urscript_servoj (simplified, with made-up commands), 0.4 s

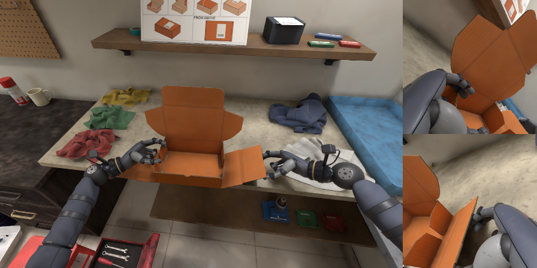R joints 21 51 -32 100 99 -44 29, 511 -151 891, -20 87 -45, 98 14 -17, 66, tips 15 6 124, 23 87 125, 6 87 125, -10 41 66, -21 39 59. L joints 2 27 4 89 119 -56 -3, 514 215 905, 2 -100 -2, -100 -2 -10, 57, tips 18 -12 125, 24 -84 125, 7 -85 125, -10 -40 65, -21 -39 59. Torso joints 677. Base. Head 8 44. Camera 131 11 1393, 71 10 -69, 14 -99 0
right: servoj([0.3739, 0.8830, -0.5527, 1.7538, 1.7199, -0.7593, 0.5012])
right: rq_move(80)
right: set_thumb([0.015, 0.006, 0.124])
right: set_index([0.023, 0.087, 0.125])
right: set_middle([0.006, 0.087, 0.125])
right: set_ring([-0.010, 0.041, 0.066])
right: set_little([-0.021, 0.039, 0.059])
left: servoj([0.0307, 0.4793, 0.0686, 1.5560, 2.0682, -0.9743, -0.0564])
left: rq_move(103)
left: set_thumb([0.018, -0.012, 0.125])
left: set_index([0.024, -0.084, 0.125])
left: set_middle([0.007, -0.085, 0.125])
left: set_ring([-0.010, -0.040, 0.065])
left: set_little([-0.021, -0.039, 0.059])
set_torso([0.677])
set_base([0.000, 0.000, 0.0000])
set_head([0.1406, 0.7665])

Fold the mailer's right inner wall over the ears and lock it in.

right: servoj([0.3046, 0.7556, -0.4402, 1.7324, 1.8300, -0.7349, -0.0149])
right: rq_move(79)
right: set_middle([0.006, 0.088, 0.125])
left: servoj([0.0316, 0.4770, 0.0664, 1.5482, 2.0663, -0.9775, -0.0618])
left: rq_move(101)
left: set_thumb([0.015, -0.011, 0.124])
left: set_middle([0.006, -0.083, 0.125])
left: set_ring([-0.010, -0.041, 0.065])
left: set_little([-0.021, -0.039, 0.058])
set_base([0.000, 0.000, -0.0001])
